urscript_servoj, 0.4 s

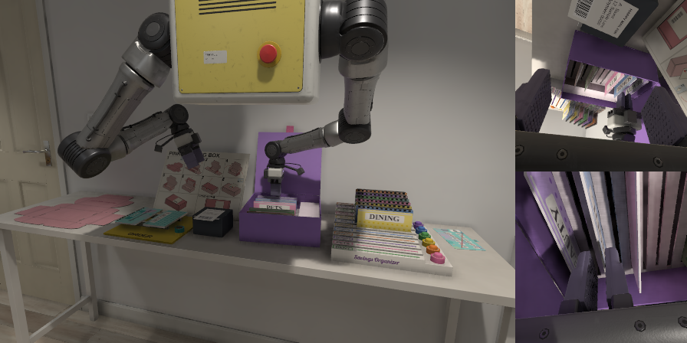R joints 55 7 -93 72 59 -74 -24, 476 34 930, 0 0 -100, -100 -7 0, 12. L joints -17 38 6 135 59 -97 -47, 290 291 1073, 9 -38 -92, 97 24 0, 94. Torso joints 647. Base. Camera -679 -203 1253, 95 26 -20, 26 -96 0
servoj([0.9676, 0.1176, -1.6232, 1.2506, 1.0266, -1.2842, -0.4125]) # right
rq_move(222) # right
servoj([-0.3014, 0.6568, 0.0969, 2.3632, 1.0299, -1.6918, -0.8282]) # left
rq_move(1) # left
set_torso([0.647])
set_base([0.000, 0.000, 0.0000])

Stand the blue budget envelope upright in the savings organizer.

servoj([0.9259, 0.0865, -1.6318, 1.1528, 1.0077, -1.2286, -0.4554]) # right
set_base([0.000, 0.000, -0.0001])
